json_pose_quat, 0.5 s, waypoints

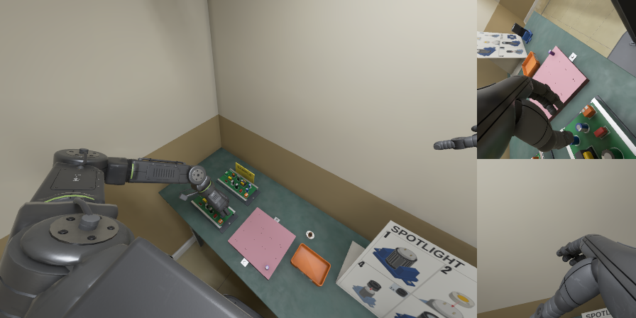R 480 -162 582, 46 57 -68, 77 -64 -1, 81, tips 13 -10 103, 18 89 104, 3 90 105, -11 90 102, -24 88 86. L 383 271 99, 20 1 -98, 19 98 5, 32, tips 12 -18 105, 20 -62 105, 6 -62 105, -8 -34 55, -18 -33 49. Base. Camera 124 40 758, 60 34 -73, 49 -87 0
{"right": {"position": [0.480, -0.162, 0.582], "rotation": [0.178, -0.829, -0.388, -0.361], "gripper": 0.081, "thumb": [0.013, -0.010, 0.103], "index": [0.018, 0.089, 0.104], "middle": [0.003, 0.090, 0.105], "ring": [-0.011, 0.090, 0.102], "little": [-0.024, 0.088, 0.086]}, "left": {"position": [0.383, 0.271, 0.099], "rotation": [0.098, 0.096, 0.990, 0.013], "gripper": 0.032, "thumb": [0.012, -0.018, 0.105], "index": [0.020, -0.062, 0.105], "middle": [0.006, -0.062, 0.105], "ring": [-0.008, -0.034, 0.055], "little": [-0.018, -0.033, 0.049]}, "base": [0.000, 0.000, 0.000]}

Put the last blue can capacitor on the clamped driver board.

{"right": {"rotation": [0.179, -0.827, -0.393, -0.361]}, "left": {"position": [0.341, 0.266, 0.132], "rotation": [0.161, 0.092, 0.983, -0.012], "gripper": 0.078, "thumb": [0.012, 0.006, 0.105], "index": [0.020, -0.085, 0.106], "middle": [0.006, -0.084, 0.105], "ring": [-0.009, -0.033, 0.055]}, "base": [0.000, 0.001, 0.001]}
